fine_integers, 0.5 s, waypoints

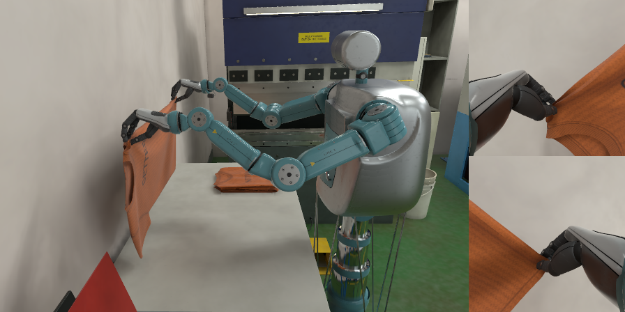R 742 -389 530, 74 -2 -67, 67 -2 74, 0, tips 16 34 125, 22 49 125, 7 49 125. L 754 231 531, 74 -1 -67, -67 1 -74, 1, tips 15 -33 125, 22 -49 125, 2 -49 126. Base. Camera 418 1170 811, 3 -94 -34, -100 -3 -3
74174,-38937,53008,17458,17054,7559,0,1593,3441,12465,2203,4945,12542,722,4926,12538,75449,23127,53067,-17125,17417,-7747,106,1515,-3328,12476,2156,-4946,12541,171,-4921,12560,0,0,0

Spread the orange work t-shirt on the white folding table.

69499,-38908,49203,17694,17273,7296,0,1867,6638,11072,1787,2731,11385,509,3877,11920,70788,23229,49311,-17352,17654,-7499,0,1828,-6641,11021,1817,-2752,11406,505,-3913,11931,1,-1,0
